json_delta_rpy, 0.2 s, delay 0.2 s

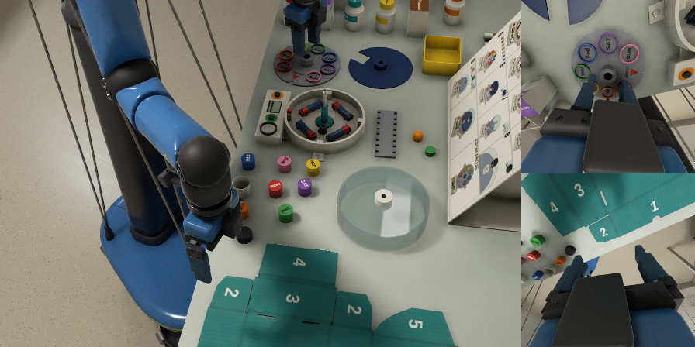R 412 -442 144, 0 0 -100, 0 -100 0, 94. L 278 216 61, 0 0 -100, -25 -97 0, 45. Base. Camera 830 -1006 1113, -33 58 -75, 89 45 -5

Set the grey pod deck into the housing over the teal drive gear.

{"left": {"position": {"x": 0.7, "y": 0.2, "z": -7.3}}}
